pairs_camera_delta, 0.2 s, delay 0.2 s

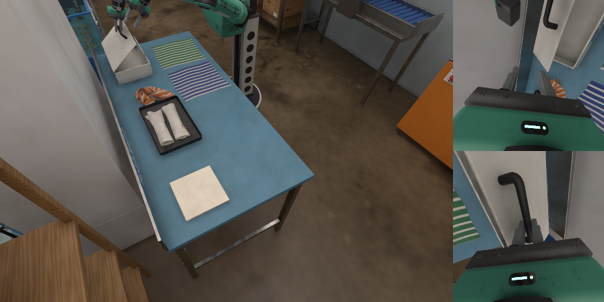R -660 -741 1488, -29 69 66, -83 16 -53, 14. L -520 -698 1323, -61 70 37, 63 14 76, 44. Base. Camera 967, -1 -60 -80

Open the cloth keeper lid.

R: position x=-22 y=-1 z=-22 rotation rx=+0.7 ry=+0.6 rz=-1.3 grip=-5 | L: position x=+0 y=+0 z=+0 | base forward=+0 left=+0 turn_left=+0.0
